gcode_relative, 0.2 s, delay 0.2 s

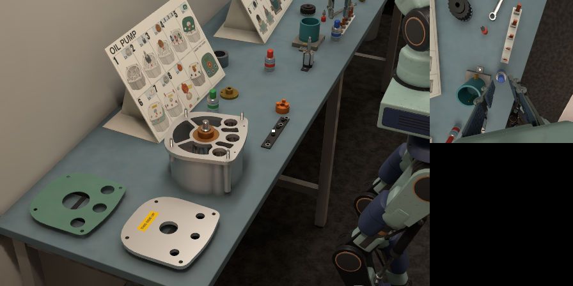R 390 -495 106, 0 0 -100, -88 -47 0, 38. Base. Camera -124 1621 1101, 34 -73 -59, -91 -42 -1

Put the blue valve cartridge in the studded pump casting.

G91 G1 X-0.5 Y0.0 Z-11.1
